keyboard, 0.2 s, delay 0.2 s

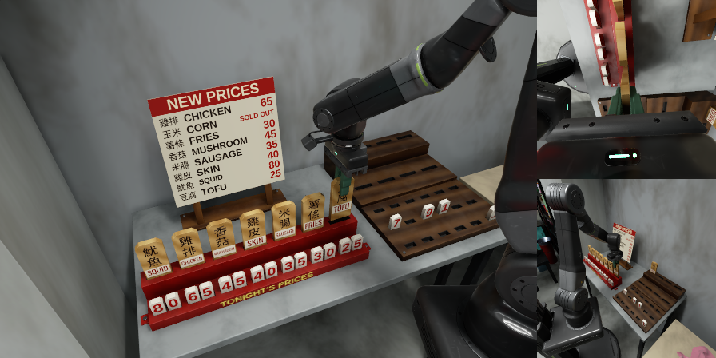R 147 535 649, 0 100 0, -33 0 94, 11. Base. Camera 685, -3 61 79, 100 5 0

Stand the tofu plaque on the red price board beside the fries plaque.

> a1 f5 x11
